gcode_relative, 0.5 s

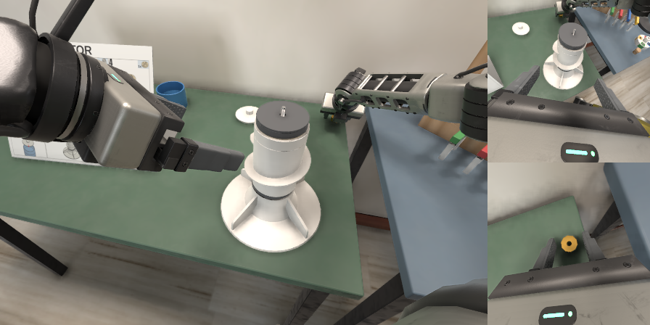R 602 -544 17, 47 -39 -79, -64 -77 0, 51. L 336 -64 292, 25 -71 -66, -94 -33 0, 105. Base. Head -22 46. Camera 115 -30 468, 65 -26 -72, -37 -93 0

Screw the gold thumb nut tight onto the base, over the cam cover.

T1 G91 G1 X0.0 Y0.0 Z0.0 A0.0 B0.0 C0.0 S25.7
